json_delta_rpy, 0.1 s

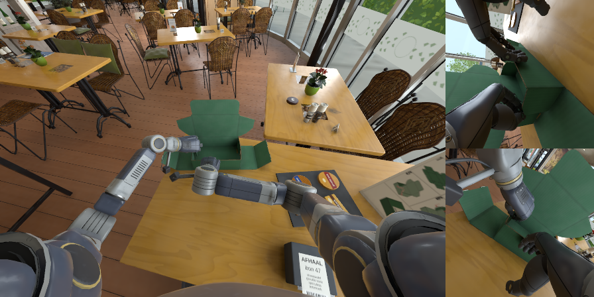R 430 47 71, 8 0 -100, 100 -4 8, 72, tips 15 3 124, 21 91 125, 4 90 126, -12 91 122, -27 93 108. L 583 115 64, 60 -2 -80, 1 100 -2, 0, tips 15 -44 123, 20 -55 125, 3 -55 126, -11 -40 116, -27 -50 109. Base. Head -3 52. Camera 103 -4 656, 62 -3 -78, -5 -100 0

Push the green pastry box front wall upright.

{"right": {"position": {"x": -0.4, "y": 0.0, "z": 0.2}, "grip": 0.79}, "left": {"position": {"x": -0.9, "y": -0.1, "z": -5.6}, "thumb": {"thumb_x": -0.8, "thumb_y": 4.0, "thumb_z": 2.9}, "index": {"index_x": -0.2, "index_y": -2.2, "index_z": 1.0}, "middle": {"middle_x": -0.3, "middle_y": -1.1, "middle_z": 0.8}}}
